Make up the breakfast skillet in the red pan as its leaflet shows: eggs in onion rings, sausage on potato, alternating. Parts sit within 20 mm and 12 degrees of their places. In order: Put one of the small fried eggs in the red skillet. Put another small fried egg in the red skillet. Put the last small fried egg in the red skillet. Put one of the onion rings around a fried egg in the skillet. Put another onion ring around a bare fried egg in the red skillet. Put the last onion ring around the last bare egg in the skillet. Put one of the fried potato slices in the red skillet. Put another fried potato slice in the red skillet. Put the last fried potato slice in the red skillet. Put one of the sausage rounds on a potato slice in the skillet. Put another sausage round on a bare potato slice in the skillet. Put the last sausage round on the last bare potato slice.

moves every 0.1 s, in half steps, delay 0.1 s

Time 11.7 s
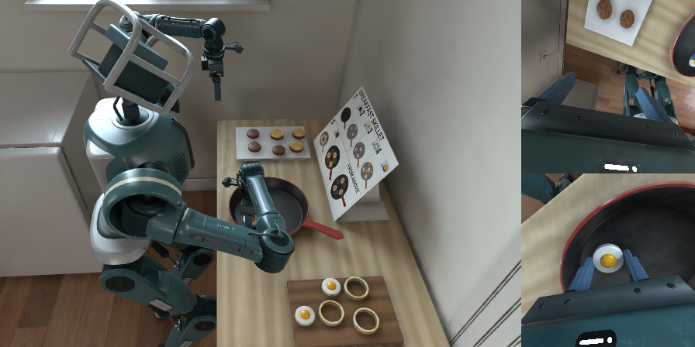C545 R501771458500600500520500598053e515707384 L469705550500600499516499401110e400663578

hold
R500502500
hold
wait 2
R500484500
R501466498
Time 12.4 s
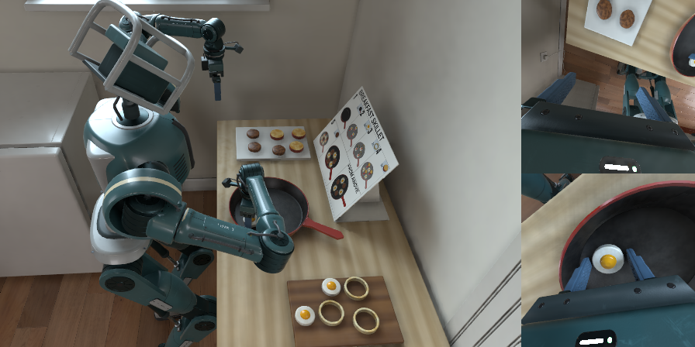C545 R501771458500600500520500598064e515706384 L469705550500600499516499401110e400663578

R505446496500508500500
R511436488500514500508
R531438465500516500500
R551452442500518500500
R565472429500518500500
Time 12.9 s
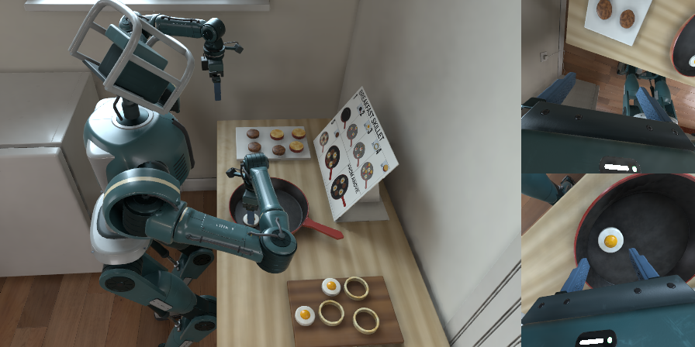C545 R508756451500600500531500595072e515699376 L469705550500600499516499401110e400663578

R570488425500518500500
R573496424500518500500
R574500422500518500500e474482432
R574500422500516500500
R573500424500516500500
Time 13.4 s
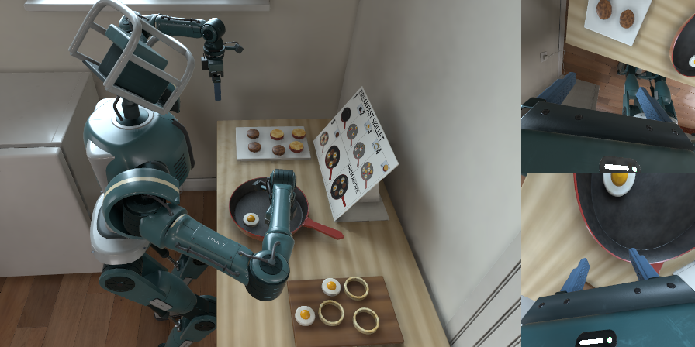C545 R526755431500600500545500589072e509694358 L469705550500600499516499401110e400663578

R573500424500518500500
R571500423500518500500
R572500421500518500500
R574500422500518500500
R573504424499516497500
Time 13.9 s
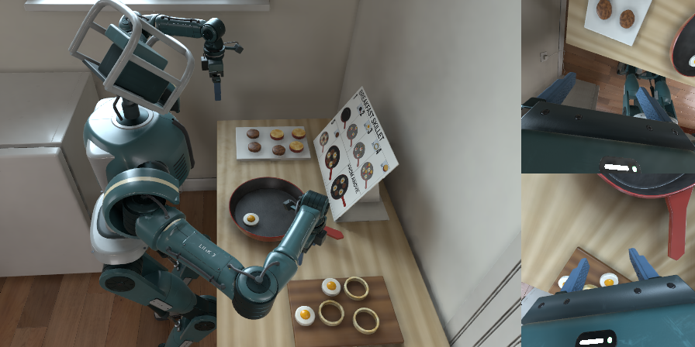C545 R543755412500600501558500581072e504693349 L469705550500600499516499401110e400663578

R569510426499516497500
R559518437500518500500
R545524452500518500500
R527528472498514499500
R512524486498510499500
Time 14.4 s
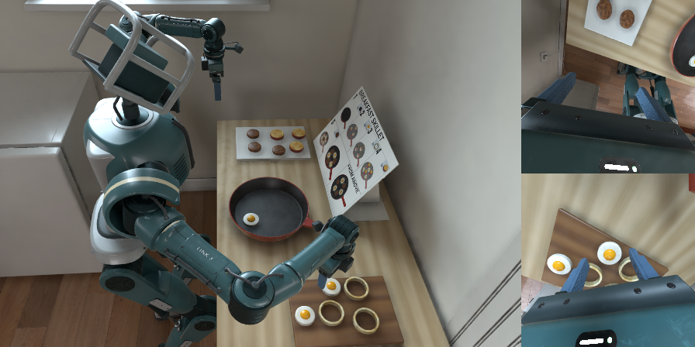C545 R559760396500600501570500571072e502695347 L469705550500600499516499401110e400663578

R505514496500506500500
hold
hold
hold
hold
R502518501
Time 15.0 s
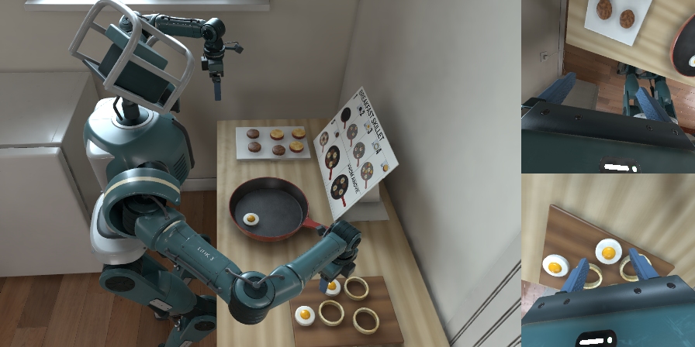C545 R559762395500600501572500569072e502695347 L469705550500600499516499401110e400663578

R502536501500500500488
R500540500
R502528501
R500514500
R500504500
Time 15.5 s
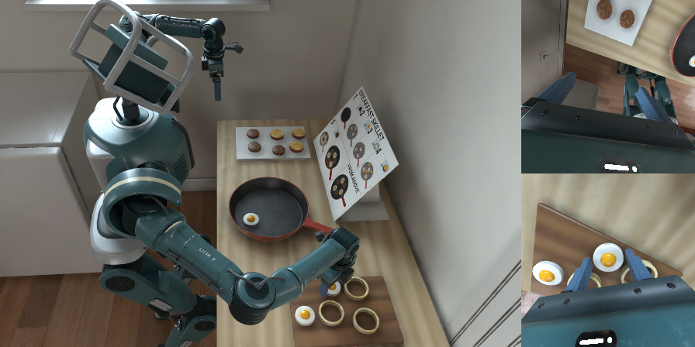C545 R560769395500600501572500569060e502698349 L469705550500600499516499401110e400663578

hold
R500500500500500500491
hold
hold
hold
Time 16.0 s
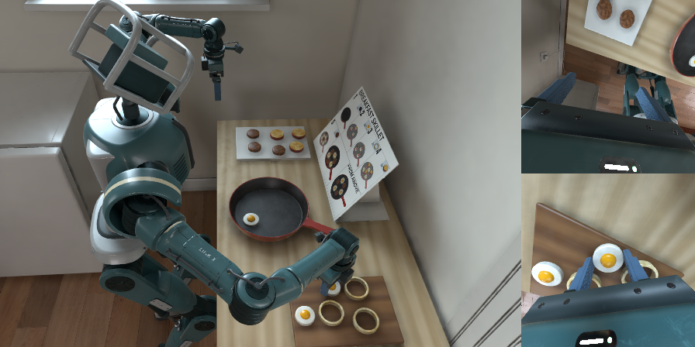C545 R559769395500600500572500569053e502698349 L469705550500600499516499401110e400663578

R500498500
R500486500
R500470500
R500452500
R500444500
R500446500
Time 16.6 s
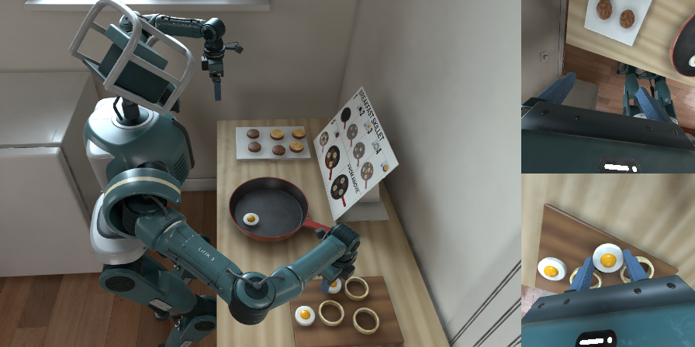C545 R560762395500600500572500569053e502695348 L469705550500600499516499401110e400663578

R500458500500500500500
R500476500
hold
hold
hold
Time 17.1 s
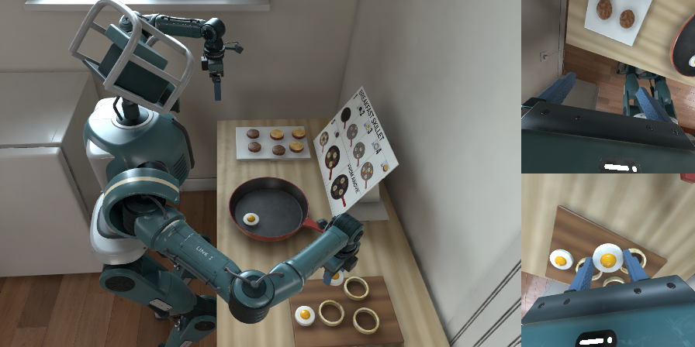C545 R559755395500600501572500569053e502693347 L469705550500600499516499401110e400663578

R494500515
R487500532500498500500
R478500552e513494517
R471502564500498500500
R465500582500496500500
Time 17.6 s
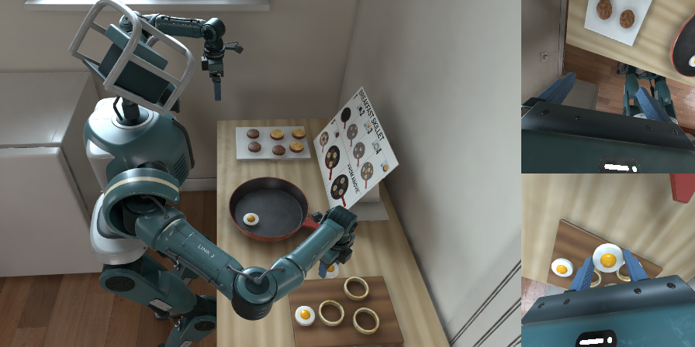C545 R556755403500600500572499570053e503693349 L469705550500600499516499401110e400663578

R460500592
R457500597500496500500
R458500595
R458500595500496500500
R457500597
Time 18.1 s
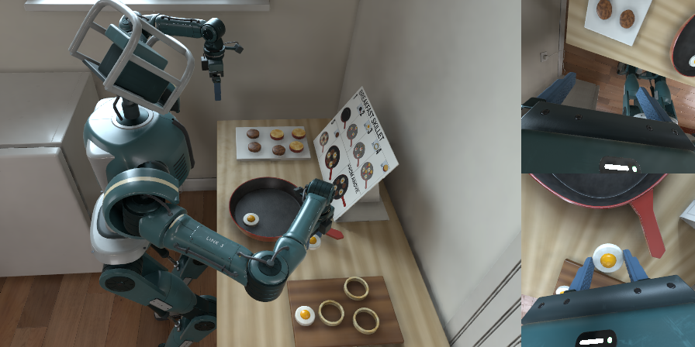C545 R545755430501600500569499572053e511694362 L469705550500600499516499401110e400663578

R457502597500496500500
R458504595
R462508589502496501500
R466516580
R475528561500498500500
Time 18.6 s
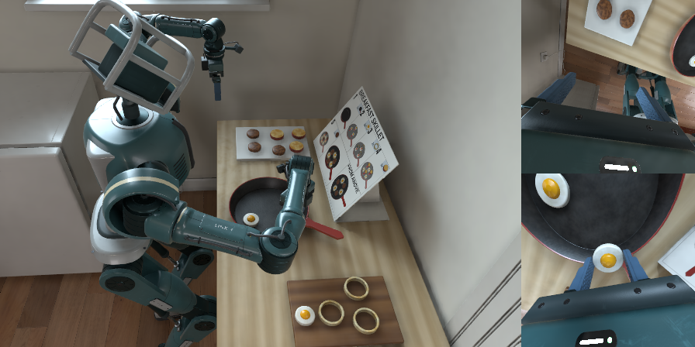C545 R534756454500600501567499574053e516697380 L469705550500600499516499401110e400663578

R482540545500498500500
R490548522
R496548507
R501542498
R502532501
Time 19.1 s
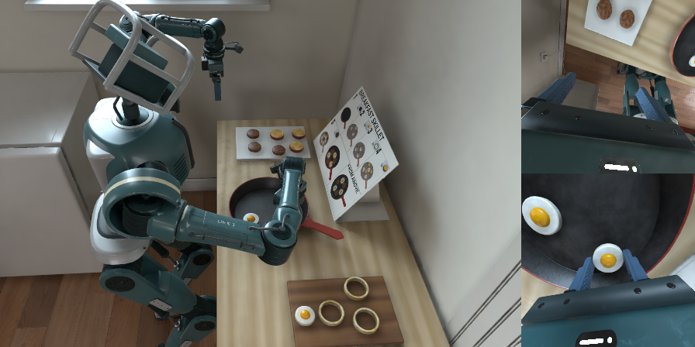C545 R532768460500600500566500575053e516702386 L469705550500600499516499401110e400663578

R502524501
R500516500
R500508500
R500504500500500500511
hold
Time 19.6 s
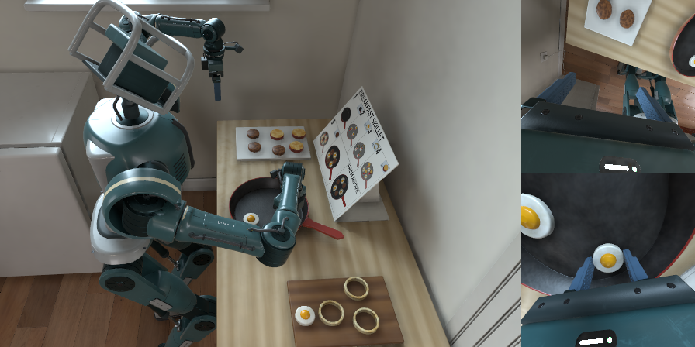C545 R532771460500600500566500575059e515704387 L469705550500600499516499401110e400663578

hold
hold
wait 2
R500484500
R498466499
R499444493500498500500
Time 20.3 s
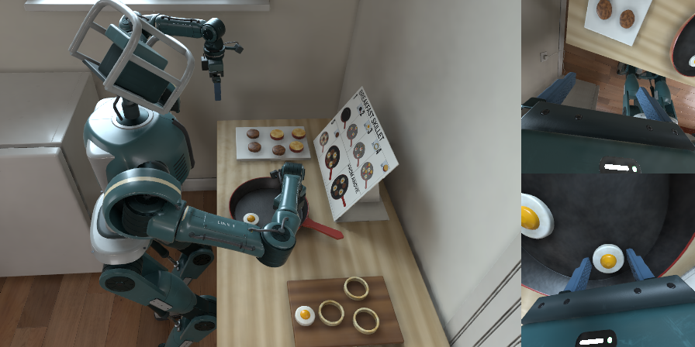C545 R532770460500600501566499575064e516703386 L469705550500600499516499401110e400663578

R502434480500496500508
R504438452500494500500
R505452422
R508472401500496500500
R509488395500494500500
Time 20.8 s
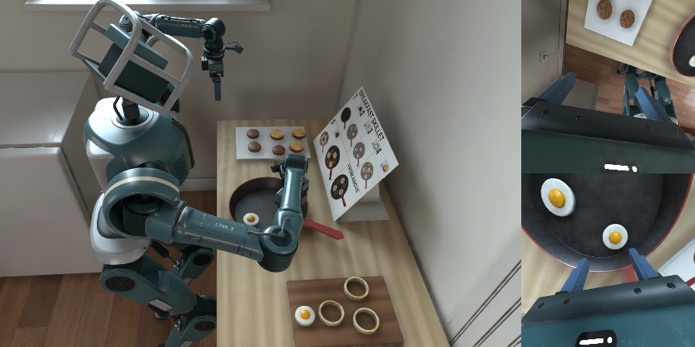C545 R533756450500600501564499577072e516696377 L469705550500600499516499401110e400663578

R510498393499494502500
R509500395499496502500
R509502395500496500500
R508502392500494500500
R508500392
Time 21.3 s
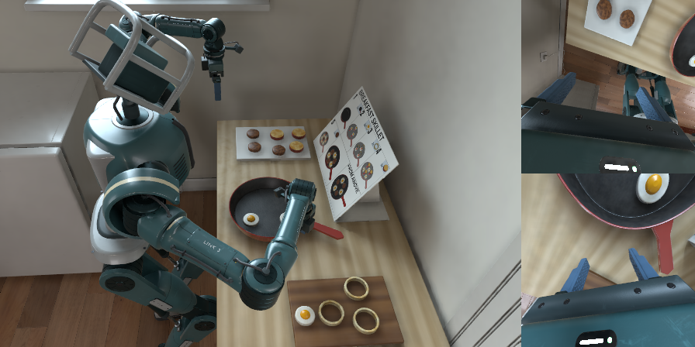C545 R535755420501600501560499580072e503694348 L469705550500600499516499401110e400663578

R510500393497496501500e446482433
R512500394498494499500
R511502396500494500500
R509506395500496500500
R510510397500496500500
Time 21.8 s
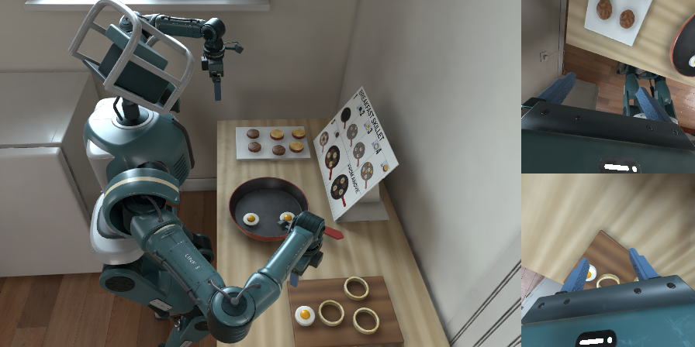C545 R538755391500600501556499583072e488691332 L469705550500600499516499401110e400663578

R507518414498496499500
R505526434498496499500
R505528459500496500500
R503524479499496502500
R499514493
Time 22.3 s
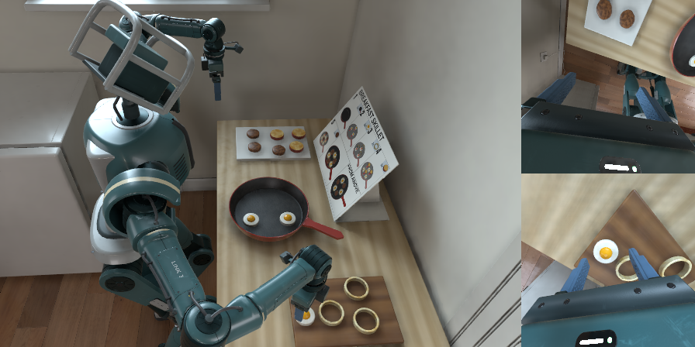C545 R539760374500600501553499585072e481691328 L469705550500600499516499401110e400663578

hold
R500500500
hold
R500504500
R502520501
R500534500500500500488
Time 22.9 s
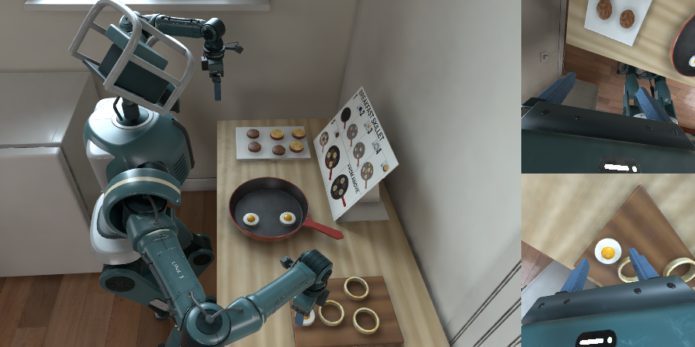C545 R539762373500600500552500585072e481691328 L469705550500600499516499401110e400663578

R500536500
R500528500
R500516500
R500506500
hold
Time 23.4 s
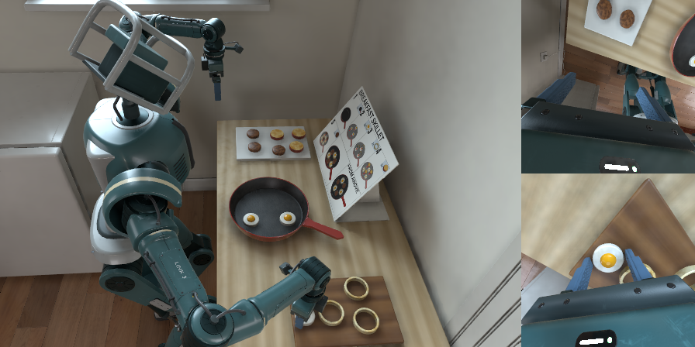C545 R539769373500600500552500585060e482693329 L469705550500600499516499401110e400663578

R500500500501500498491
hold
R500498500500500500500
R500486500
R502470501
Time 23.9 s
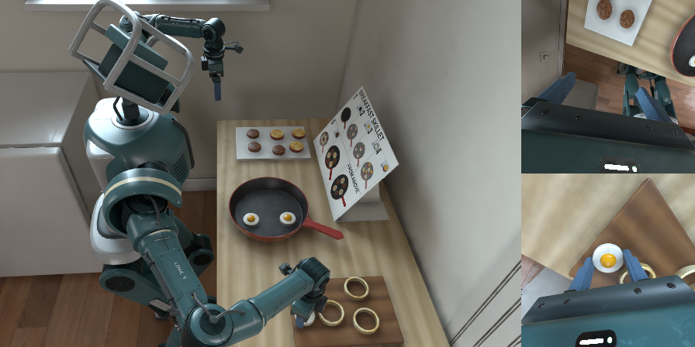C545 R539769373500600500552500585053e481693328 L469705550500600499516499401110e400663578

R500452500
R500442500
R498446499
R498460499
R500478500
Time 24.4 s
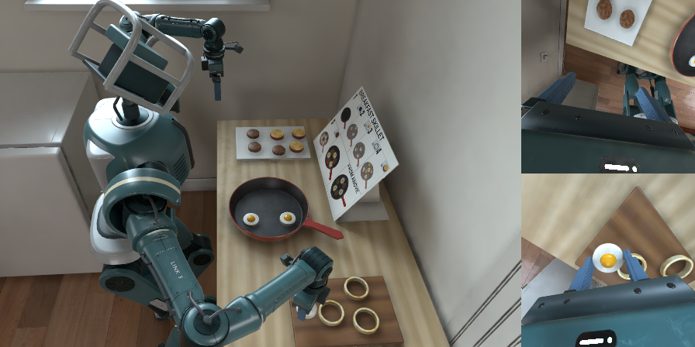C545 R539757373500600501552499585053e480690327 L469705550500600499516499401110e400663578

hold
hold
R500500500
R499500502
R496500516
R492500535500502500500e514496508
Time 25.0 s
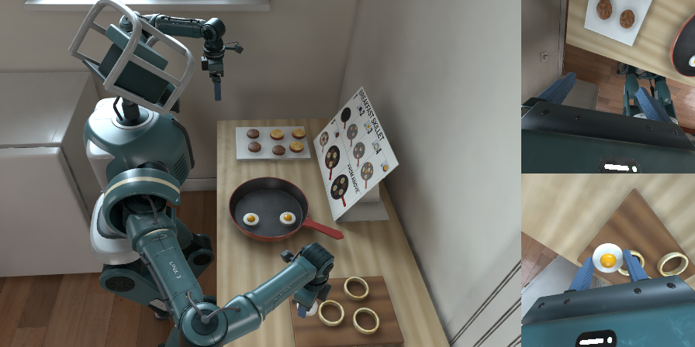C545 R539755373500600501552499585053e480690327 L469705550500600499516499401110e400663578

R489500556500504500500
R487498573500504500500
R481500590500504500500
R477500602500504500500
R476500608500504500500
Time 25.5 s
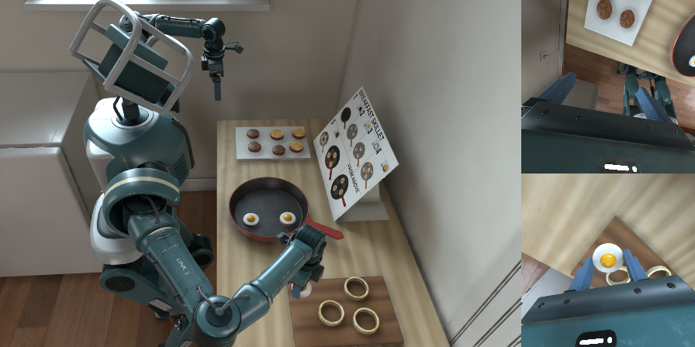C545 R536755389500600500554499584053e487690332 L469705550500600499516499401110e400663578

R476500608502504501500e558508556
R476500608502504501500e559506563
R478500609500504500500
R478498609500504500500
R479500607500504500500
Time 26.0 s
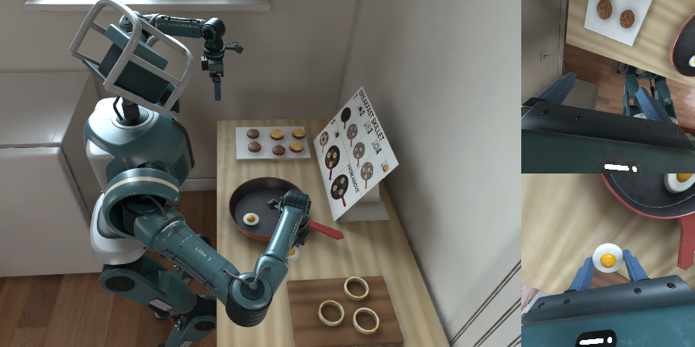C545 R529755420500600500558500581053e505694352 L469705550500600499516499401110e400663578

R477500606500504500500
R476500608502504501500
R478500609502504501500
R479500607500504500500
R478500609500504500500
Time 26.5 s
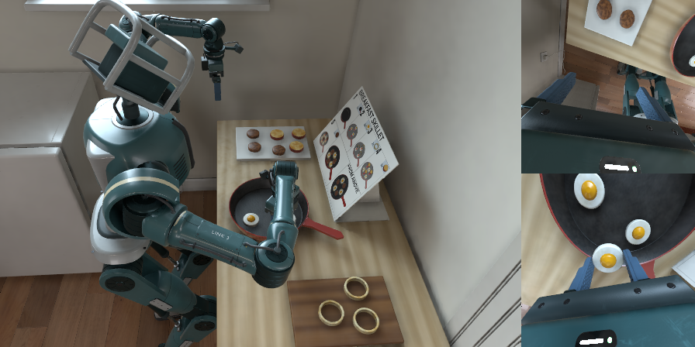C545 R523755449500600500561500579053e515697377 L469705550500600499516500401110e400663578

R476500608501504498500
R476502608501504498500
R479506603500504500500
R482514589502504501500
R486520570503504499500
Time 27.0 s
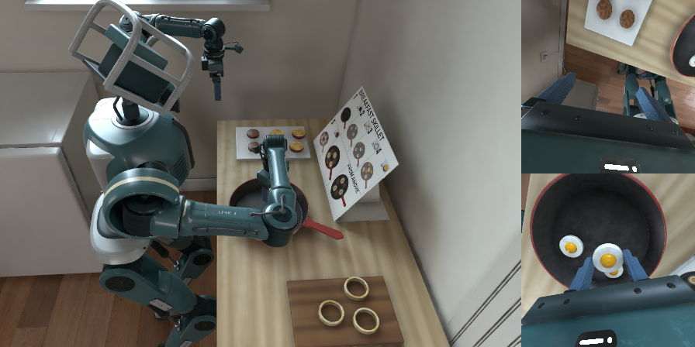C545 R517756477500600500564500577053e517699403 L469705550500600499516500401110e400663578

R492522543503504499500
R496520523
R500512509500502500500
hold
R500500500
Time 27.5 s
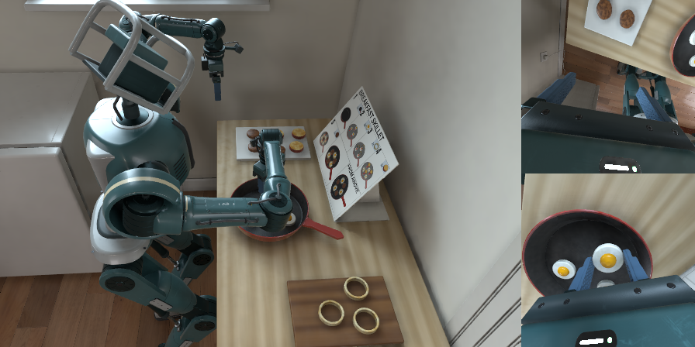C545 R516760485500600500566500575053e515701410 L469705550500600499516499401110e400663578

hold
R500504500
R498524499
R498546499
R499548497
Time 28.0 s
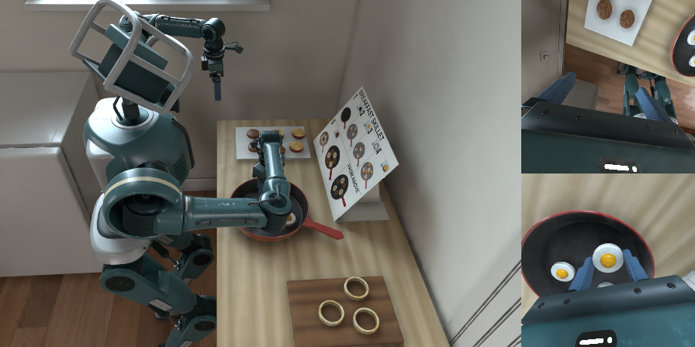C545 R515763485500600501566500575053e515701410 L469705550500600499516499401110e400663578

R501538498
R500526500
R500516500
R500508500
R500504500500500500511
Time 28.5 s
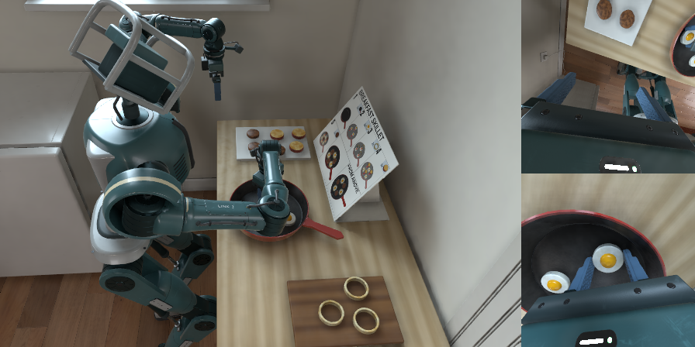C545 R515771485500600501566500575053e514706410 L469705550500600499516499401110e400663578

hold
R500502500
hold
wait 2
R500484500
R500466500
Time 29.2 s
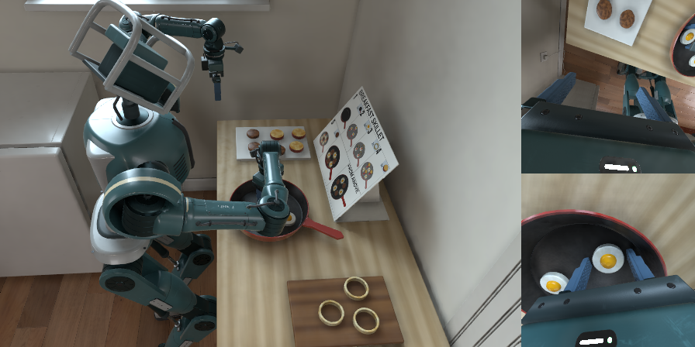C545 R515772485500600500566500575064e514706410 L469705550500600499516499401110e400663578

R505444496500502500500
R511434485500504500523
R527436460500506500500
R544448435500506500500
R555470419500506500500
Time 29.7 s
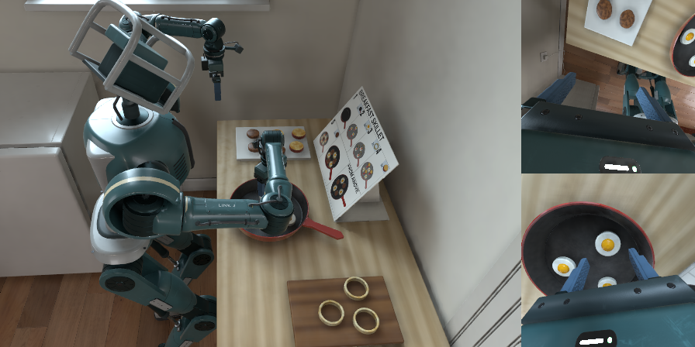C545 R518758481500600501568499573076e516699406 L469705550500600499516499401110e400663578

R560488414500506500500
R562498411500506500500
R562500411500506500500
R562500411500506500500
R564500412498506499500
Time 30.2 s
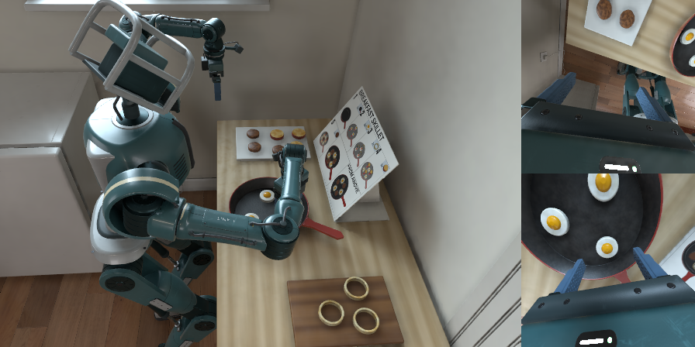C545 R533754459500600501572499569087e517696385 L469705550500600499516499401110e400663578

R564500412498508499500
R562500411500508500500
R562498411500506500500
R562500411500506500500
R564500412500506500500
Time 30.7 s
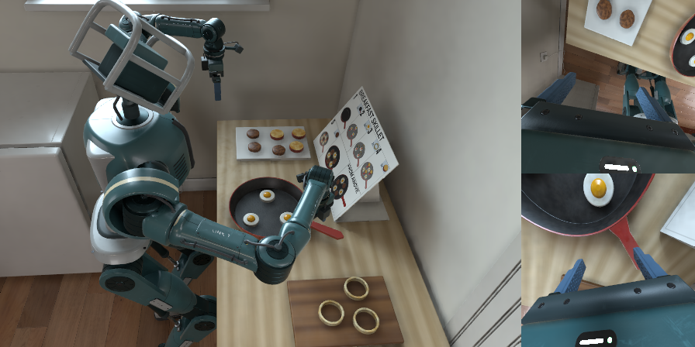C545 R551754433500600501576499565087e513694366 L469705550500600499516499401110e400663578

R564500412500506500500
R561500413498506499500
R562500411498506499500
R562504411500506500500
R561510417500506500500
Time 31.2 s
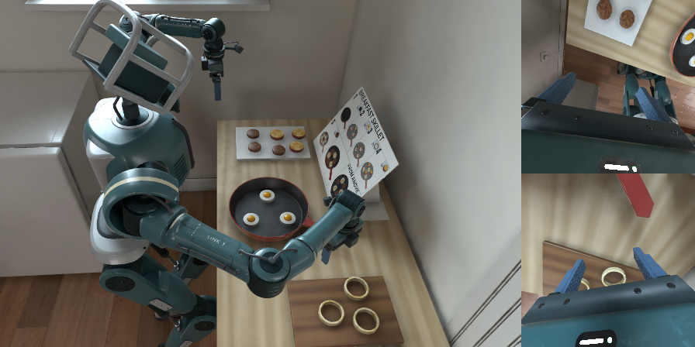C545 R566754412500600501580500561087e510694361 L469705550500600499516499401110e400663578

R551522430498506499500
R539528446498506499500
R523528467498506499500
R511524485501504498500
R503516495501502498500
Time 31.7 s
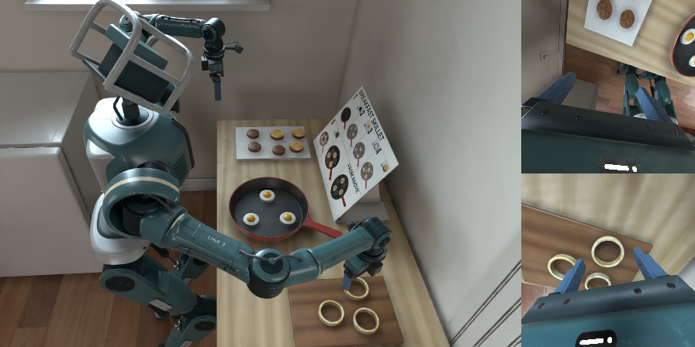C545 R578760395500600500583500556087e511696362 L469705550500600499516499401110e400663578

hold
hold
hold
R500518500
R498534499500500500488
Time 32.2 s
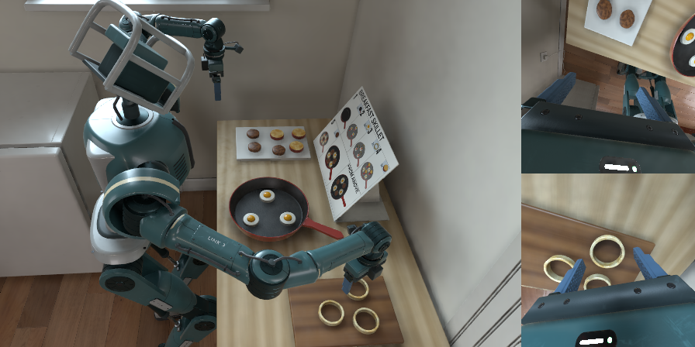C545 R578763394500600501583499555087e510697362 L469705550500600499516499401110e400663578

R498540499
R501530498
R500516500
hold
hold
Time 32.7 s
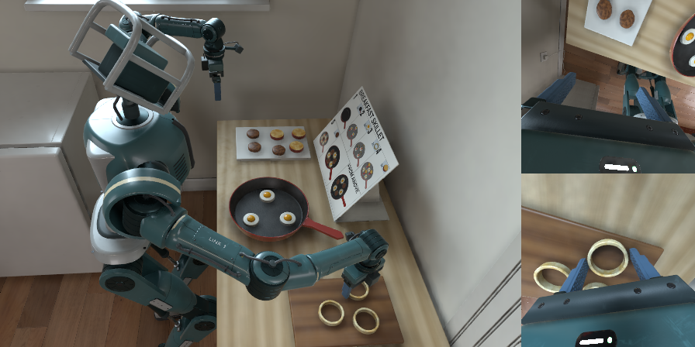C545 R577769394500600501583499555075e510699363 L469705550500600499516499401110e400663578

R500500500500500500489
hold
hold
hold
R500498500
R500484500
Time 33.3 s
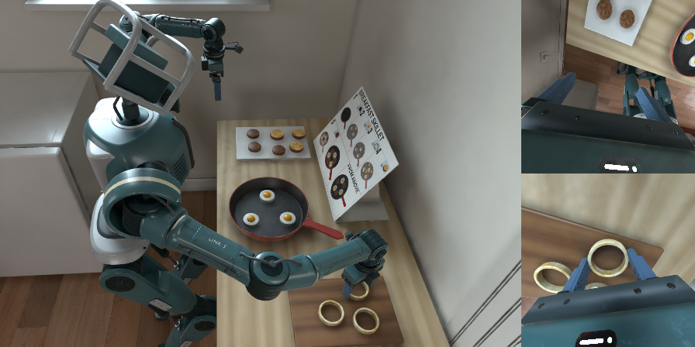C545 R577769394500600501583499555067e510699363 L469705550500600499516499401110e400663578

R500468500
R500450500
R500440500
R500444500
R498458499
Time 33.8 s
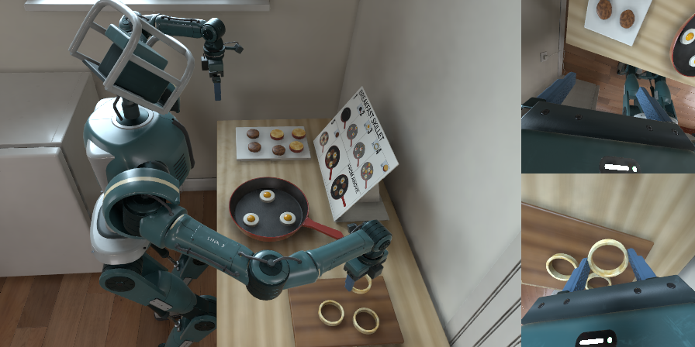C545 R578757394501600501583499555067e510694361 L469705550500600499516499401110e400663578

R498478499
R500492500
hold
hold
R490500513
R479500529
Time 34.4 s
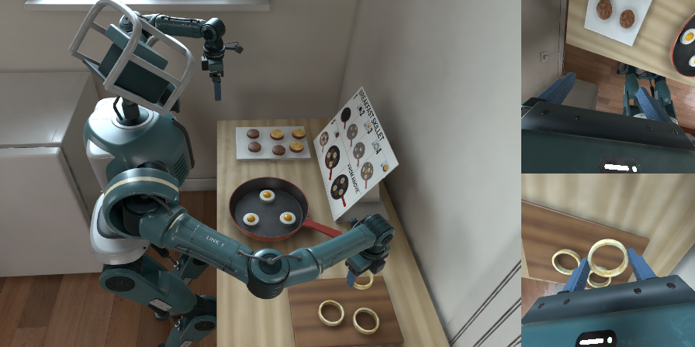C545 R577754394500600501583499555067e510693360 L469705550500600499516499401110e400663578

R466502548
R457502561
R445502577
R437500586
R435500592499500502500
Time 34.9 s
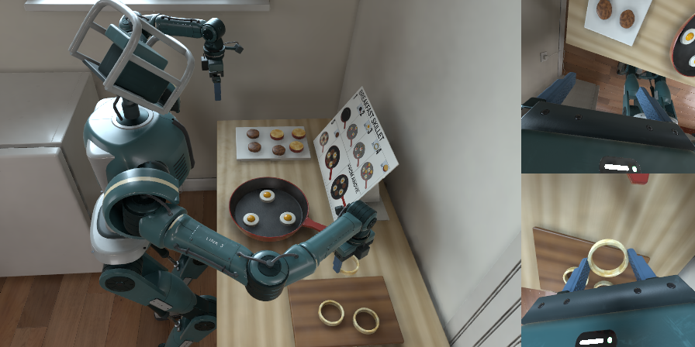C545 R568754408501600501583499555067e510694360 L469705550500600499516499401110e400663578

R437500591
R437500591e515496534
R437500591e514498536
R436500593
R435502592
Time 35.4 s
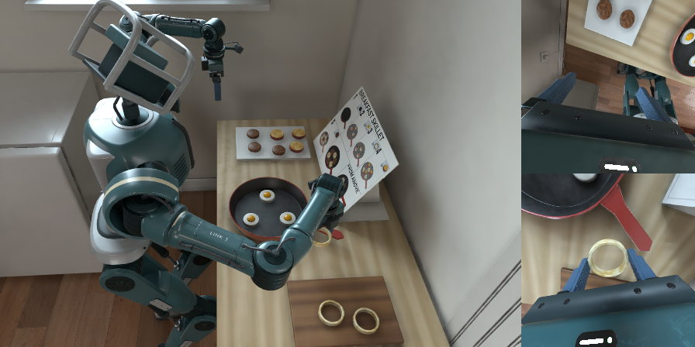C545 R550754434501600500583499555067e514695369 L469705550500600499516499401110e400663578

R436504590
R439508587
R449514574
R460520558
R475522536
